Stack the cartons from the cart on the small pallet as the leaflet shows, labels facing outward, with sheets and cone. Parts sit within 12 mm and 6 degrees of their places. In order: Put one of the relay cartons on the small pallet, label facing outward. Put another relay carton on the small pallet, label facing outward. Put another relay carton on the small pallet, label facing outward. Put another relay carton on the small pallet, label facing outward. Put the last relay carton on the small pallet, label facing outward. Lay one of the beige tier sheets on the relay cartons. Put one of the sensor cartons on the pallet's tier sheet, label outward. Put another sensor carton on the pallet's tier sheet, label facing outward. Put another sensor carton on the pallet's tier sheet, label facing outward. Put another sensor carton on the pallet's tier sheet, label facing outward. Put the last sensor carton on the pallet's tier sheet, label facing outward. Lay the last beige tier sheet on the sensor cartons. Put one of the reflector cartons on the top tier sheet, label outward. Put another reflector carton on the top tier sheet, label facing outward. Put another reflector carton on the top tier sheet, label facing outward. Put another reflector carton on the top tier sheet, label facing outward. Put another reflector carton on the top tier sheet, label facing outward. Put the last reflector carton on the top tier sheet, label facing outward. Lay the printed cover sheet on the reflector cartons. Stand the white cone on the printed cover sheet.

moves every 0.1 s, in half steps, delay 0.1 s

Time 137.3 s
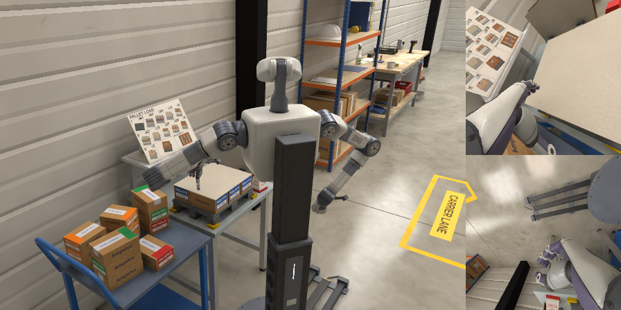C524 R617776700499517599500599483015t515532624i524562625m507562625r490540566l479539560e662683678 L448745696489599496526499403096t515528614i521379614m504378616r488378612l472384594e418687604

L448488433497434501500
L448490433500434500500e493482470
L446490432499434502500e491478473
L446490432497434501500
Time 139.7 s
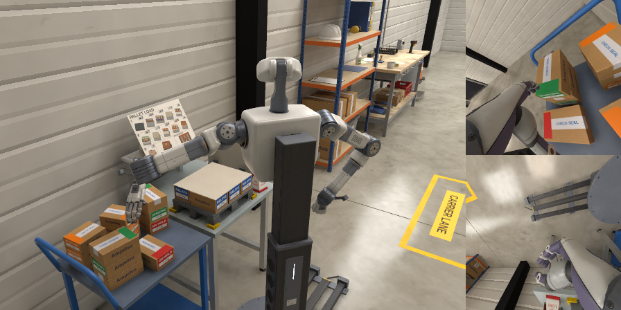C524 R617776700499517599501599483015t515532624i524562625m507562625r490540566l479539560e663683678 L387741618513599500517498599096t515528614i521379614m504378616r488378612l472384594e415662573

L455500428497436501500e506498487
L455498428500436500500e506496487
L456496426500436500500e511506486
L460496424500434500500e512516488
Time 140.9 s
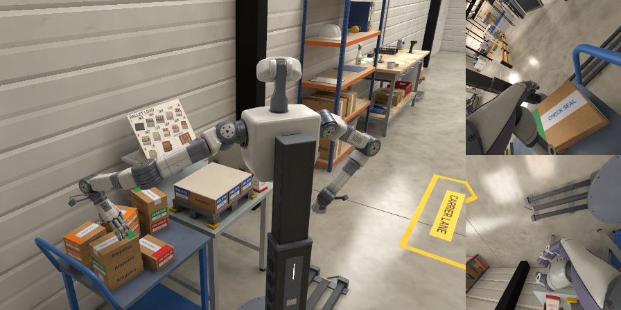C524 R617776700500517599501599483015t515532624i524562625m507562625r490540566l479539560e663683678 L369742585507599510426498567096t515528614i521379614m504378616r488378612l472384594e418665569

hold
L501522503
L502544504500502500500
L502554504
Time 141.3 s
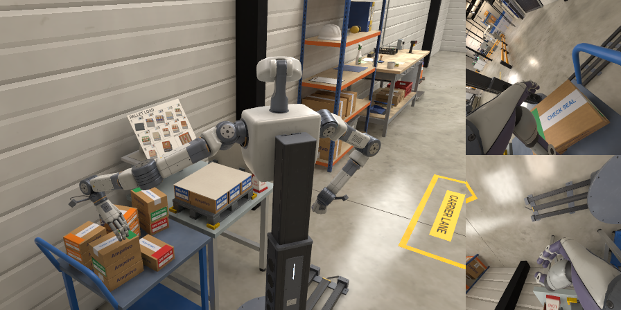C524 R617776700500517599500599483015t515532624i524562625m507562625r490540566l479539560e662683678 L369744585507599510426498568096t515528614i521379614m504378616r488378612l472384594e418666570

L501550503
L500546500
L500542500
L500528500
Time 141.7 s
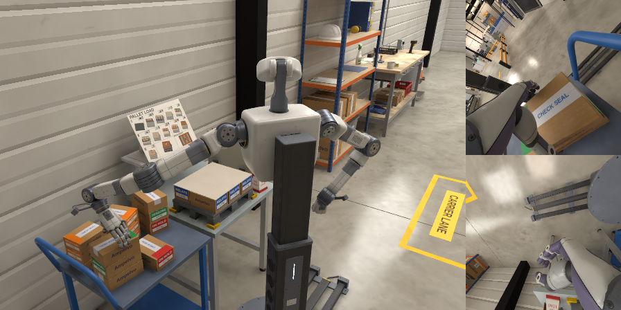C524 R617776700500517599501599483015t515532624i524562625m507562625r490540566l479539560e662683678 L370754585507599510427498568096t515528614i521379614m504378616r488378612l472384594e418671574

hold
hold
Lt500496503i500503503m500506504r500505504l500505504
Lt500495504
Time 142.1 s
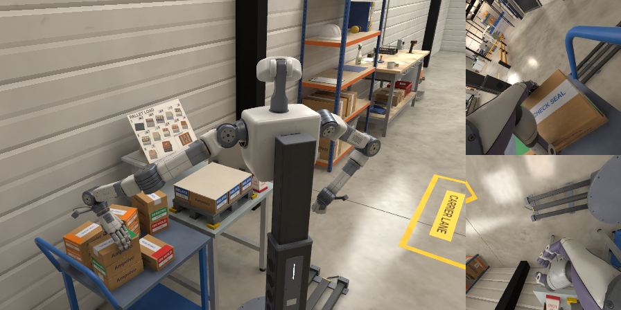C524 R617776700500517599501599483015t515532624i524562625m507562625r490540566l479539560e662683678 L369757585507599510427498568096t515528614i521379614m504378616r488378612l472384594e418674576

Li500504503m500506504r500506504l500505504
Li500506504m500506504r500507504l500509506
Lt501497501i500506504m500505503r500506504
Li500500499m500506503r500506503
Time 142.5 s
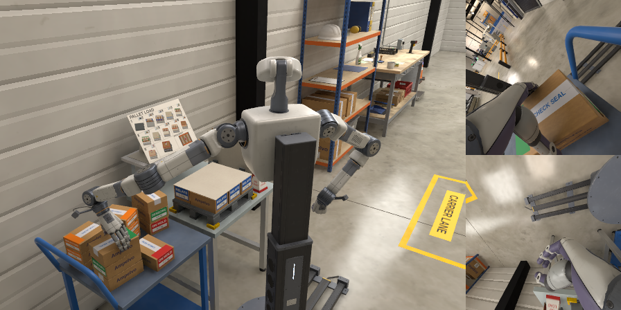C524 R617776700500517599501599483015t515532624i524562625m507562625r490540566l479539560e662683678 L369757585507599510427498568096t515523618i521383618m504386621r488386618l473395602e418674576

Lt500496502i500499499m500506503r500506503l500504502
Lt500501499r499506502l500504502
Lt500495502i500503502m500501500r500501500l499497498
Lt500482505i500510504m500504500r500503501l499495497
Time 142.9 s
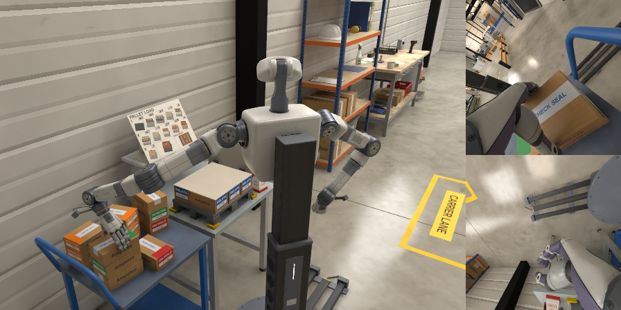C524 R617776700500517599500599483015t515532624i524562625m507562625r490540566l479539560e662683678 L370756585507599510427498568096t515522618i521383617m504390624r488391620l472398604e418674576

Lt500468507i499517506m500508500r500504501
L500502500t500468505i499517505m500512501r500506502l500498499
Lt500470504i499518506m500515502r500508502l500502501
Lt500471504i500518506m500516503r500509502
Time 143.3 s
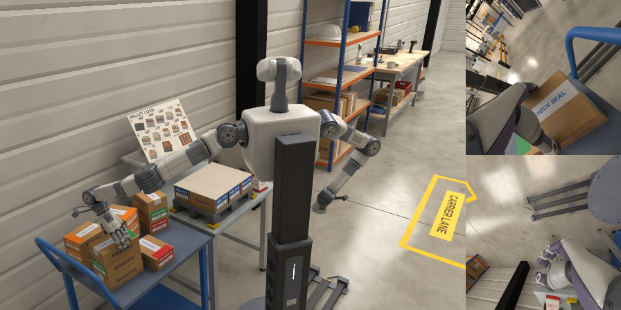C524 R617776700500517599500599483015t515532624i524562625m507562625r490540566l479539560e662683678 L369756586507599510427498569096t516514621i521387619m504389623r488389620l472393601e418674576

hold
Lr501508502
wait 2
L502484497t498472503
L501464498
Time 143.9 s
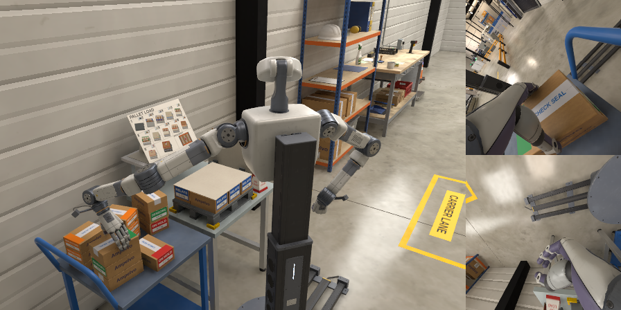C524 R617776700500517599500599483015t515532624i524562625m507562625r490540566l479539560e662683678 L369756586506599511427497569096t516513622i521387619m504389624r488390620l472396602e418673575

L497442512499502497500
L495430532499510497500t495473502i499519506m501517502r501509503
L492418556500522500500e477452507
L486418576499534502500e466432524
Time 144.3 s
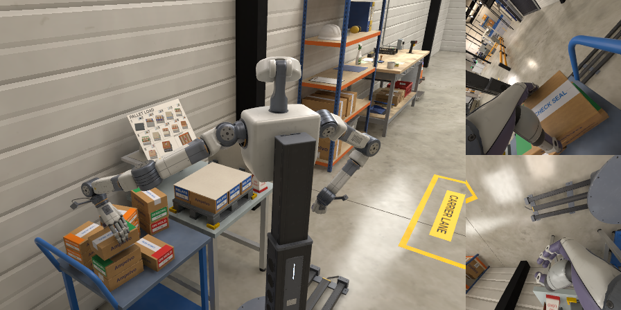C524 R617776700500517599501599483015t515532624i524562625m507562625r490540566l479539560e662683678 L369746589508599510430498571096t518512622i521386619m504388624r488389620l472396602e417668573

L484432591500546500500t494474502r501511503e465432542
L485452594499554497500e469448554
L489466587501556498500t493475502
L490474578500556500500
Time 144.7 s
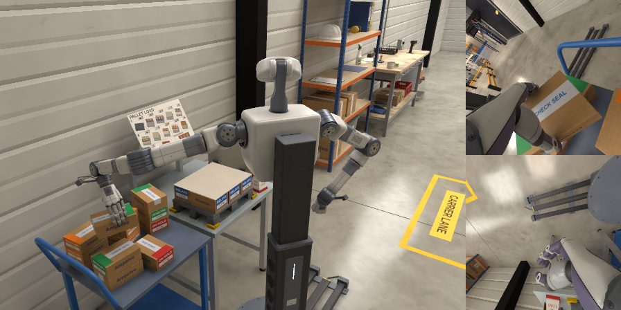C524 R617776700500517599501599483015t515532624i524562625m507562625r490540566l479539560e663683678 L366734606511599506456499590096t517512622i521386619m504388624r488389620l472396602e411657580

L493480576500556500500
R503500499 L495482584502562501500
L499484589502564501500t493475502i500520506m501518502r501512503
L502484588502566501500
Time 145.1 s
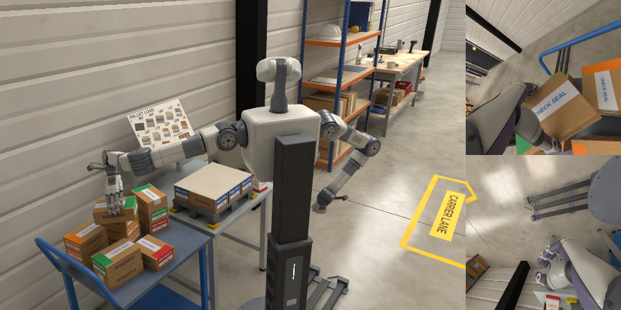C524 R617776700500517599501599483015t515532624i524562625m507562625r490540566l479539560e663683678 L364731622513599502496498600096t516512622i521386619m504388624r488389620l472396602e410660586

L507484589500566500500
L509484588500568500500
L517486588502568501500t493476502r501513503
L522486586502568501500
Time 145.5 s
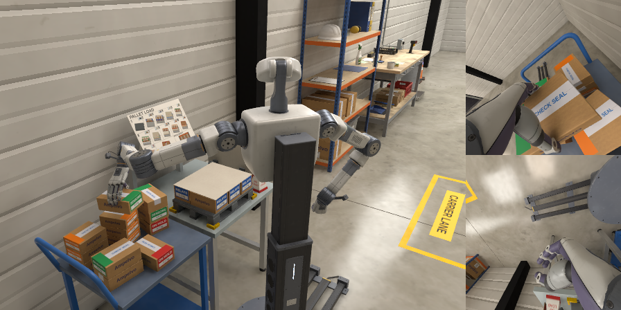C524 R617776700500517599501599483015t515532624i524562625m507562625r490540566l479539560e663683678 L366729639513599496541499591096t515512622i521387619m504388624r488389620l472396602e410666592

L529486586502566501500
L535486587502566501500
L544486588502566501500
L552486588500566500500
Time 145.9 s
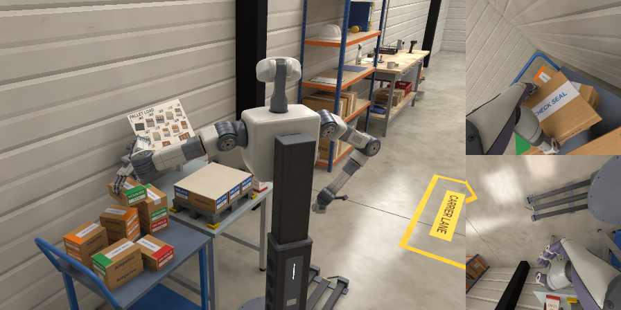C524 R617776700500517599501599483015t515532624i524562625m507562625r490540566l479539560e663683678 L371727656509599491578498563096t514513622i521387619m504389624r488389620l472396602e410668596

L558486589500566500500t495477502m501518502
L563488593500568500500
L569488594502566501500
L574490593503566499500e504514531
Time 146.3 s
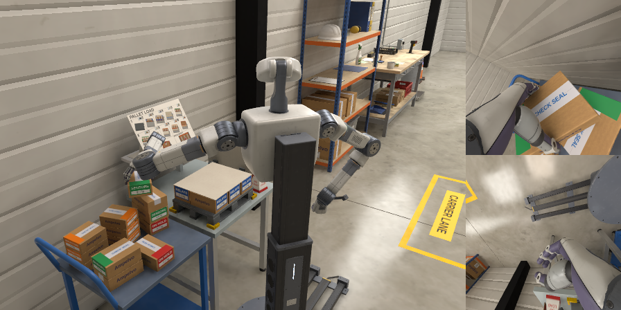C524 R617776700500517599501599483015t515532624i524562625m507562625r490540566l479539560e663683678 L382725674504599487598499522096t514513622i521387619m504389624r488389620l472396602e411672601

L577492592501566498500e505516534
L579494593500568500500e507518537
L583498598500568500500t495478502i499519506r501514504e511526544
L583500598503568499500e517532545
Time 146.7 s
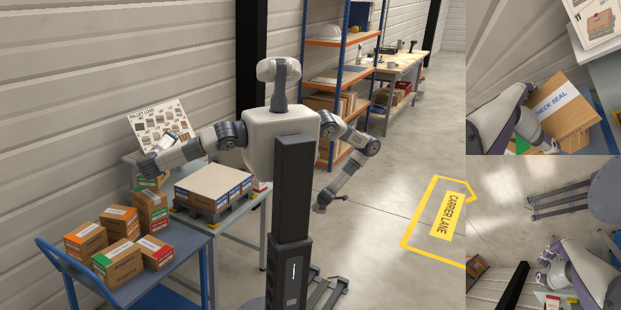C524 R617776700500517599501599483015t515532624i524562625m507562625r490540566l479539560e663683678 L397724692498599487597498476096t514513622i522387619m504389624r488389620l472396602e412676608

L583502598503566499500e520534548
L584504596503566499500e521528550
L586506597500566500500t496478502m501519502r501516504e520522555
L587510596500568500500e521518558
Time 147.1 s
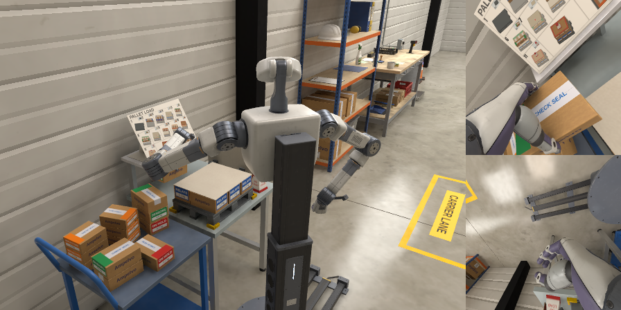C524 R617776700500517599501599483015t515532624i524562625m507562625r490540566l479539560e663683678 L414726712493599489576498435096t514513622i521387619m504389624r488389620l472396602e416682618

L587510596501566498500e523516559
L590510595503566499500e526514561
L592510594503568499500e530512565
L593512593501568498500e533508569
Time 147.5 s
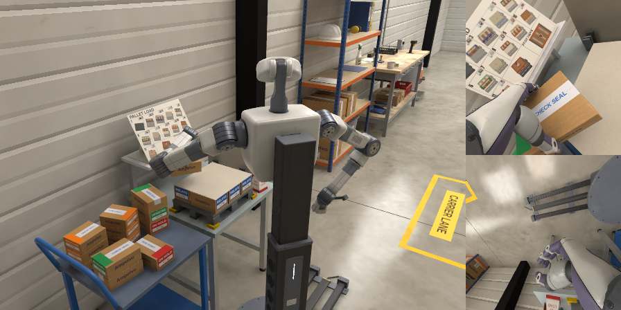C524 R617776700500517599501599483015t515532624i524562625m507562625r490540566l479539560e663683678 L431729731489599493539498408096t516513622i521387619m504389624r488389620l472396602e420685630

L598512593501568498500e538504575
L599512591503566499500e543500578
L601512588503566499500
L604516587501566498500
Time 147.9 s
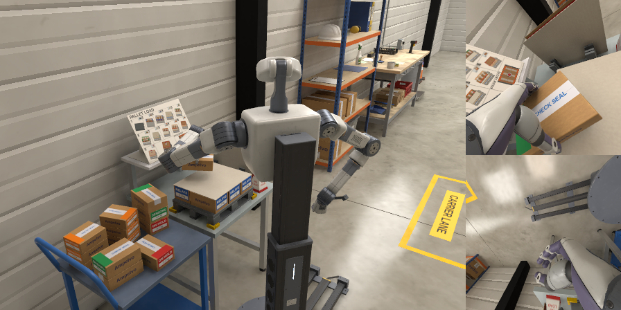C524 R617776700500517599501599483015t515532624i524562625m507562625r490540566l479539560e663683678 L449732750487599499493498400096t516513622i521387619m504389624r488389620l472396602e428686645

L601518583501562498500
L592520575501556498500
L577520562501546498500
L561516547501536498500
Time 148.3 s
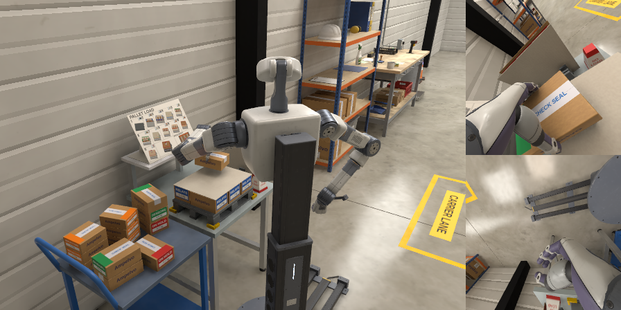C524 R617776700500517599501599483015t515532624i524562625m507562625r490540566l479539560e663683678 L468737766488599504454498411096t516513622i521387619m504389624r488389620l472396602e441685662

L539510529501522498500
L518502513
hold
hold
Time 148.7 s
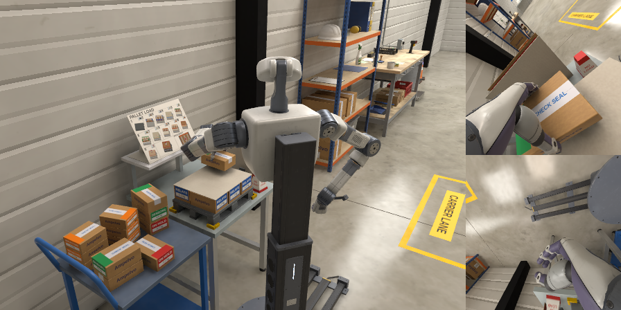C524 R617776700500517599500599483015t515532624i524562625m507562625r490540566l479539560e663683678 L475739771489599505442498419096t516513622i521387619m504389624r488389620l472396602e451683670

hold
L498510496500502500500
L497522493
L495530492499502497500
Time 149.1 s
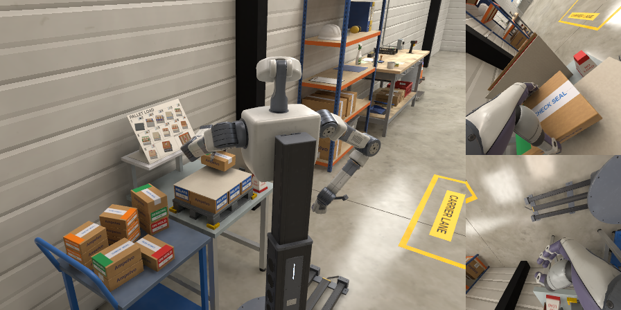C524 R617776700500517599501599483015t515532624i524562625m507562625r490540566l479539560e663683678 L475741771489599505441498419096t516513622i521387619m504389624r488389620l472396602e451684670

L496524495
L497520498t495477502i498519505m502518502r501517504
L501520498t496484503i499514505m501514502r501512503
L503512499t499494501i500505502m501505501r500504501
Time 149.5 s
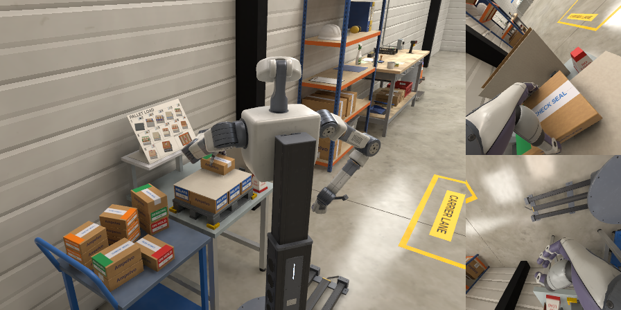C524 R617776700500517599501599483015t515532624i524562625m507562625r490540566l479539560e663683678 L474746770491599505441499419096t516513622i521387619m504389624r488390620l472396602e452686670

Lt500501499i501499499m500499499r500499499l500499499
Lt500502499i501497498m500496498r500496498l500497498
Lt500505497i500496497m500495497r500496497l500494496
Lt505510494i500491494m500493494r500492494l500491494
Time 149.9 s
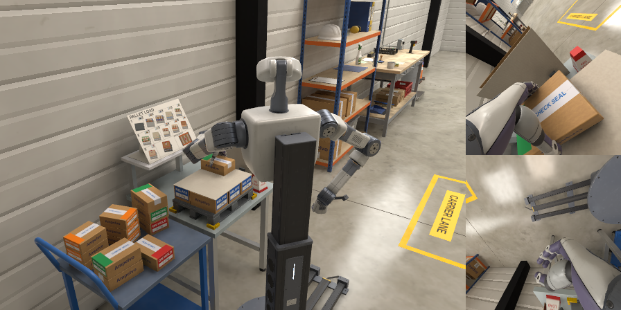C524 R617776700500517599501599483015t515532624i524562625m507562625r490540566l479539560e663683678 L474747770491599505441499419096t516517621i521384617m504386623r487387619l472394601e453686670

L498502499t499510493i500493495l500492494
Lt498505497i500499500l500494495
Li500504503m500499499r500499499
hold
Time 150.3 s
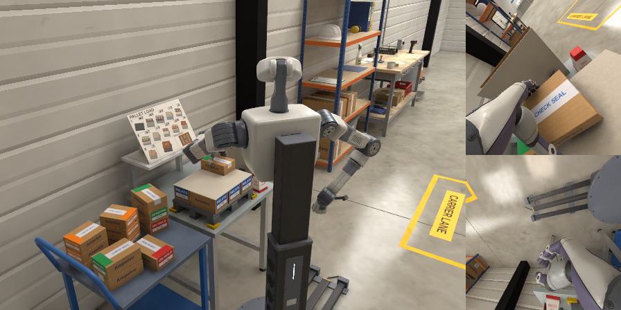C524 R617776700500517599500599483015t515532624i524562625m507562625r490540566l479539560e663683678 L474748770491599505441499419096t515526615i521378614m504380617r487379613l472386595e453686670

Lm500501500
hold
hold
L500482500t500503498i500497498m500498498r500498499l499496496
L500460500
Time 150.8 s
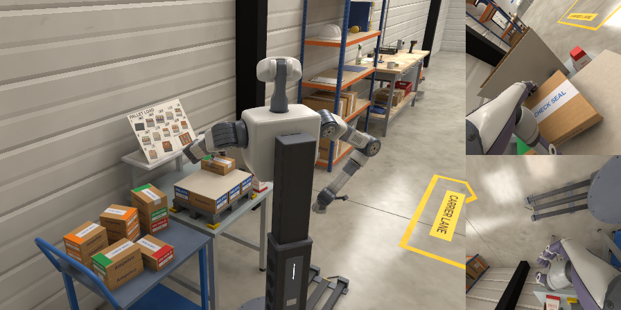C524 R617776700500517599500599483015t515532624i524562625m507562625r490540566l479539560e662683678 L474747770491599505441499419096t515525616i521381616m504381617r487380613l472386595e453686670

L500432500
L500418500m500499500r500499499
L500408500501500503500e468464502
L500410500
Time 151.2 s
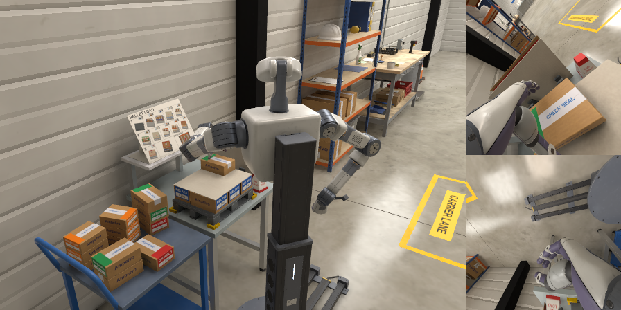C524 R617776700500517599501599483015t515532624i524562625m507562625r490540566l479539560e663683678 L474734770490599506441499419096t515528614i521378614m504378615r487378612l472385594e449683669

L500424500
L500444500500500500500
L500470500
L500488500
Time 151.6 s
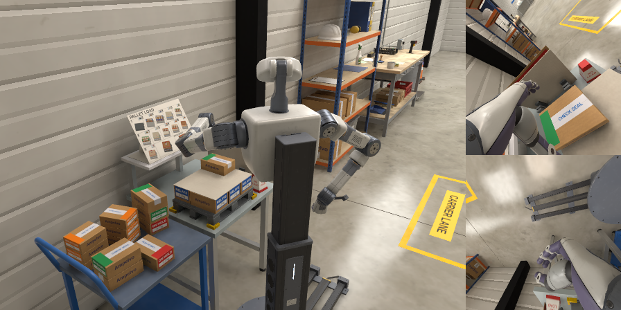C524 R617776700500517599500599483015t515532624i524562625m507562625r490540566l479539560e663683678 L474720770489599506441499419096t515528614i521378614m504378616r487378612l472385594e445677670

hold
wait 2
B502497505
B508488518
B517476537
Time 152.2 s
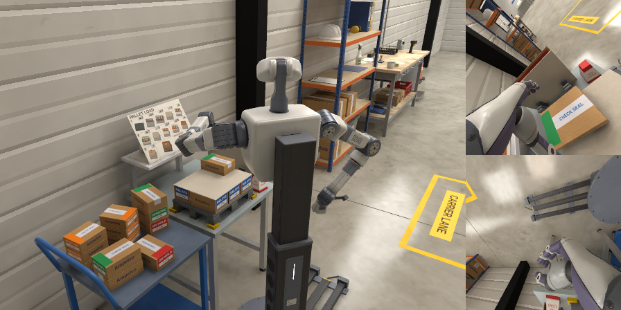C524 R617776700499517599501599483015t515532624i524562625m507562625r490540566l479539560e663683679 L474720770489599506441499419096t515528614i521378614m504378616r487378612l472385594e444677670

B525465553
B528458562
B527456563
B522461556
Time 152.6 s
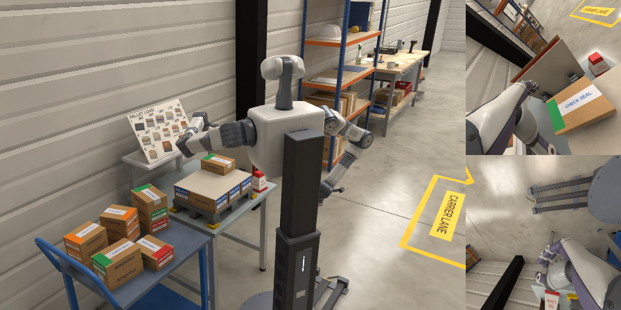C524 R613776721486517598503599483015t515532624i524562625m507562625r490540566l479539560e661683706 L462720771488599505453499412096t515528614i521378614m504378616r487378612l472385594e446677668

B515471541
B507485521
hold
hold
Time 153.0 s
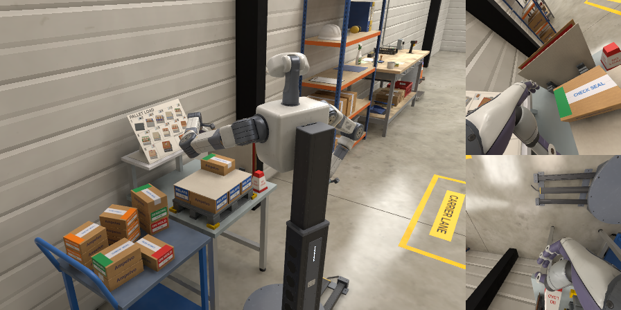C524 R609777740474517595505598483015t515532624i524562625m507562625r490540566l479539560e658683730 L453720770488599503464498407096t515528614i521378614m504378616r487378612l472385594e449677665

hold
hold
hold
hold
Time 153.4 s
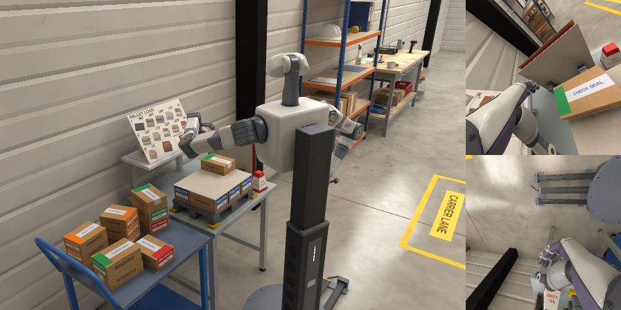C524 R608776738474517595505599484015t515532624i524562625m507562625r490540566l479539560e658683729 L452720769488599503464499407096t515528614i521378614m504378616r487378612l472385594e449677665

hold
hold
hold
hold
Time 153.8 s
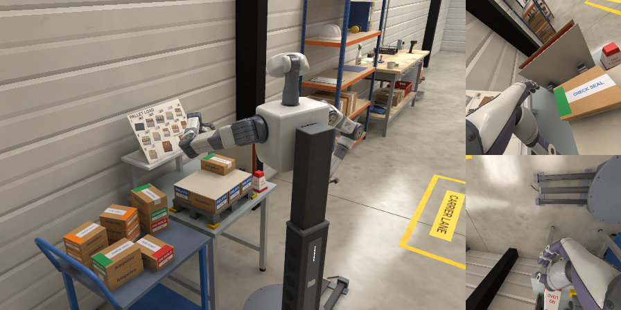C524 R609776739474517595505599484015t515532624i524562625m507562625r490540566l479539560e658683729 L453720770488599503464499407096t515528614i521378614m504378616r487378612l472385594e449677665

hold
R500506500e500506500 L500506500e500506500
R500522500e500522500 L500522500e500522500
R500538500e500538500 L500540500e500538500
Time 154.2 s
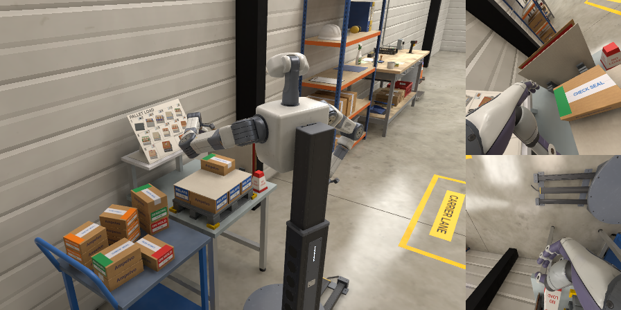C524 R609777739474517595505599484015t515532624i524562625m507562625r490540566l479539560e658683729 L453720770488599503464499407096t515528614i521378614m504378616r487378612l472385594e449677665

R500550500e500548500 L500550500e500548500
R500550500e500548500 L499550502e500548500
R500544500e502544501 L500542500e500546500
R500526500e502528501 L500526500e500530500
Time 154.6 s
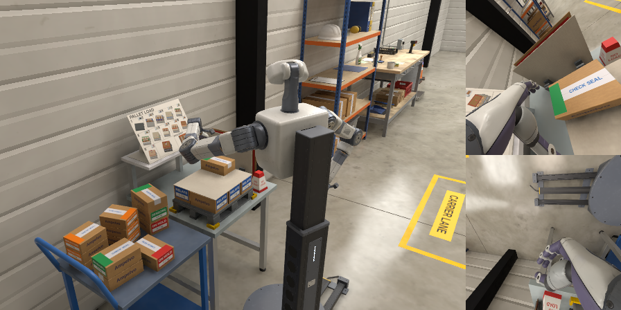C524 R609785739474517595505599484015t515532624i524562625m507562625r490540566l479539560e658692729 L452729770488599503464498407096t515528614i521378614m504378616r487378612l472385594e449685665

hold
hold
hold
hold
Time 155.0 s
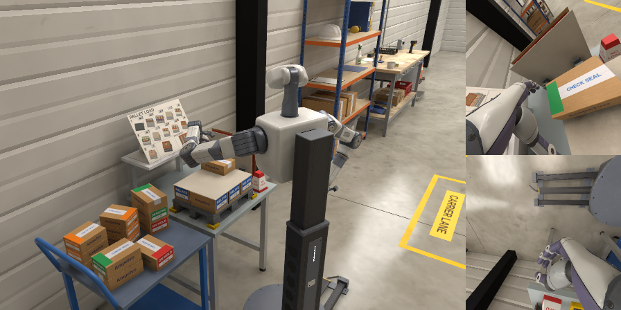C524 R609789739474517595505599484015t515532624i524562625m507562625r490540566l479539560e658695729 L452732770488599503464499407096t515528614i521378614m504378616r487378612l472385594e449689665

hold
L487502483500502500500
L474502463500506500500
L452504437500510500500
L439504420500512500500
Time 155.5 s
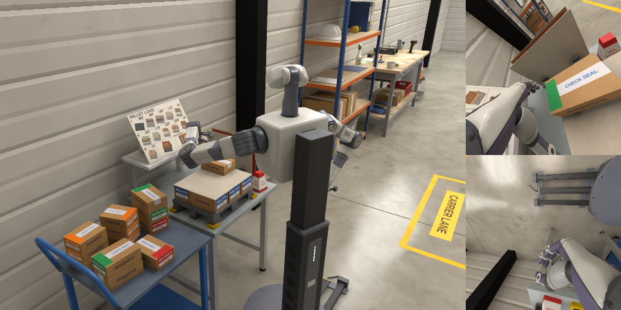C524 R609789739474517595505599484015t515532624i524562625m507562625r490540566l479539560e658695729 L450732767488599503462498407096t515528614i521378614m504378616r487378611l472385594e447690662

L428508407500514500500
L424506399498516499500
L422508398498516499500
L424506399498516499500
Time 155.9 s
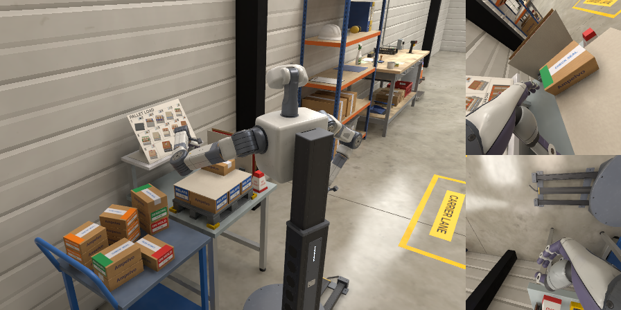C524 R608789739474517595505599484015t515532624i524562625m507562625r490540566l479539560e658695729 L437733749488599505454498411096t515528614i521378614m504378616r487378611l472385594e439691647

L424506399498516499500
L421506400500516500500e476486424
L422508398498514499500
L422508398498514499500
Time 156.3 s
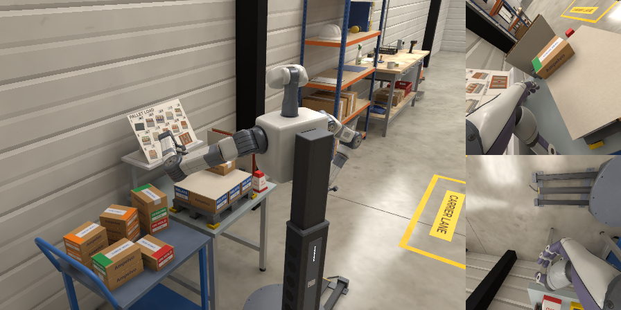C524 R609789739474517595505599484015t515532624i524562625m507562625r490540566l479539560e658695729 L422734729489599506444498417096t515528614i521378614m504378616r487378611l472385594e434690631

L424508399498516499500
L421508400500516500500
L422510401500516500500
L424510399498514499500
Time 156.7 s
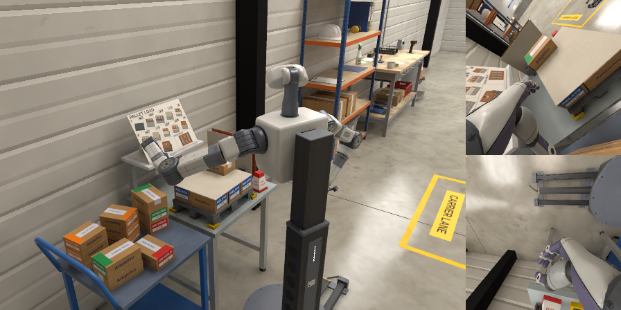C524 R609789739474517595505599484015t515532624i524562625m507562625r490540566l479539560e658695729 L406736709490599507436499424096t515528614i521378614m504378616r487378611l472385594e432688619

L426510403497514501500
L432512411497514501500
L448516433500512500500
L462520451500508500500
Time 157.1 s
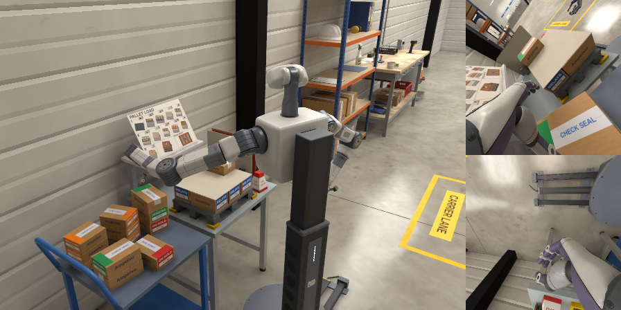C524 R609789739474517595505599484015t515532624i524562625m507562625r490540566l479539560e658695729 L392738690490599508428498430096t515528614i521378614m504378616r487378611l472385594e431685613

L481514474
hold
hold
hold
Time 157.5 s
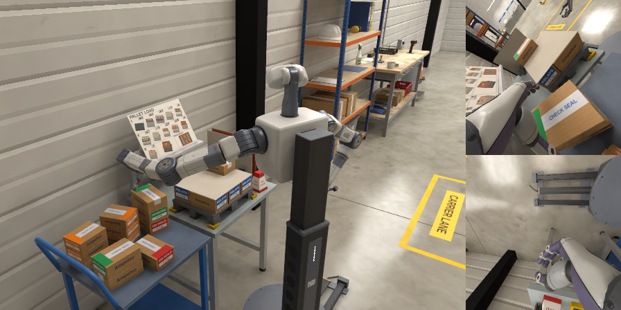C524 R609789739474517595505599484015t515532624i524562625m507562625r490540566l479539560e658695729 L387741683491599508426499433096t515528614i521378614m504378616r487378611l472385594e430685613

hold
L499522502
L499544502e502508513
L502556501
